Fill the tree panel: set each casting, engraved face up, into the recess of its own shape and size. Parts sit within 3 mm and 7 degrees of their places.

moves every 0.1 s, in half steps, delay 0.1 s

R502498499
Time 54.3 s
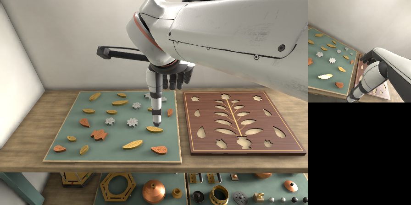C540 R501590361500600501522499598136t521485675i530648677m506649678r482650673l460647646e547512238

B505498500
B517492500
B530484500
B538480500
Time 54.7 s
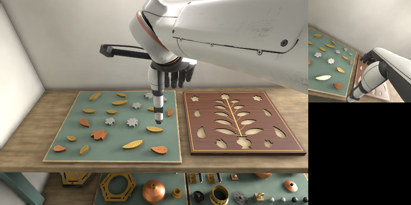C540 R505590367500600501522499598136t521484675i530648677m506649678r482650673l460647646e552512243

B537481500
R500500500 B527487500
B512494500
hold
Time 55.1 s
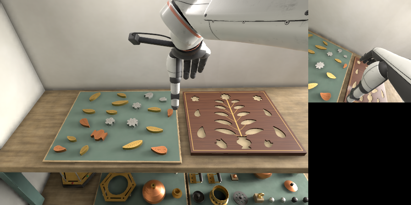C540 R514591378499600500522500598136t521484675i530648677m506649678r482650673l460647646e561512254

hold
hold
hold
hold
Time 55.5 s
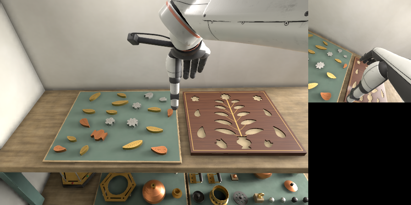C540 R514590377500600501522499598136t521484675i530648677m506649678r482650673l460647646e560512253

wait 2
Ri499500500m500491500r500498500
Ri496500500m500463493r500472500l501489505
Ri493500499m501429466r501427480l505450508
Ri493500499m503428436r503414438l510415480
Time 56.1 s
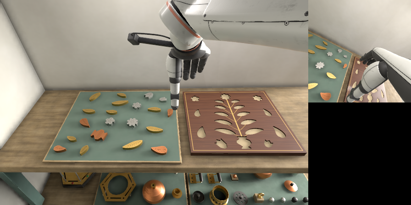C540 R514590377500600501522499598129t521485675i527648677m506621674r482630673l461639650e560512253

Rm503457444r503445427l509425439
Rm502487470r502482452l507464439
Rm501497490r501499485l500496462
Rm500499493r501500497l500501491
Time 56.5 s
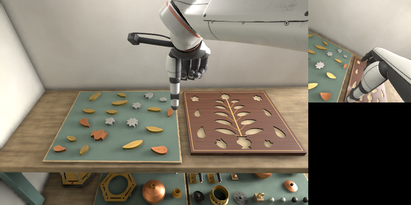C540 R514590377500600501522499598100t521484675i521648676m509562612r485556600l470553593e560512253

Rr500500497l501500497
Rr500500497l501500498
Ri500498501r500501496l500501496
R496500501t500506501i500487502
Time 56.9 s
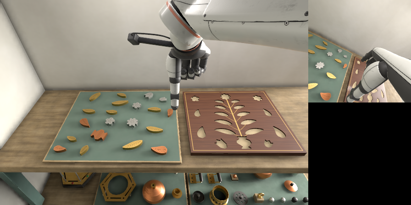C540 R514590377500600501522499598099t521484675i521648676m509562606r486556597l470554587e560512253

R487502503500498500500t500511502i500482502
R474508505500496500500t500512501i500486501r500500499
R462518509500494500500t500513500i500490500
R456526511500494500500t500510500i500489500
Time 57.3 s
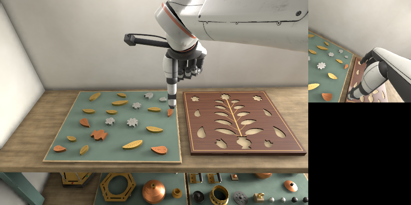C540 R509592378500600501520499598078t522497677i522630678m509562606r486557594l470555584e559512257

R453526511501494502500t500511500i500490500
R453526511501494502500t500511500i500489500
R453526511501494502500t500510500i500489494
R453528511501494502500t500510500i500489489
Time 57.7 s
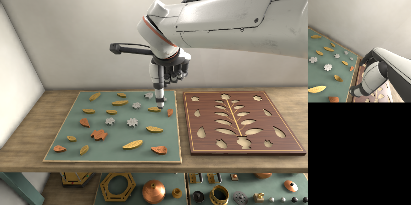C540 R498598381500600501515499599056t522511677i522616678m509562606r486557594l470555584e554511264

R455528510501494502500t500509497i501489480
R456530511500494500500t500509492i500496491
R456530511501494502500t500510484i501497491
R455532510500494503500t501508485
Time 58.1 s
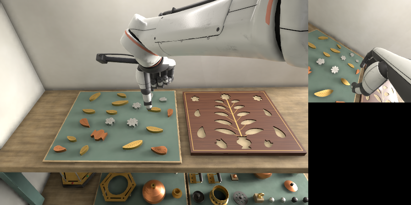C540 R488605384500600500511500599038t522524671i522604661m509562606r486557594l470555584e548512272

R455532510500494503500t500505489i501498496
R455532510501494502500t500503498i501498499
R455534510501494502500t500504501i501495498m500500497r500501497l500501498
R453534511501492502500t500501499i500499500m500501500r499500500l500501500
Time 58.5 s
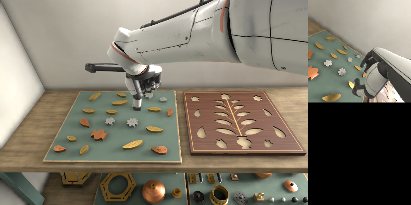C540 R478612386500600500506500600029t522531659i524601657m509562606r486557594l470555584e542514279

R453538511501494502500t501500496i499502500m500500501r500500501l500500501
R455536510501494502500t501499496
R455538510501494502500
R453538511501494502500
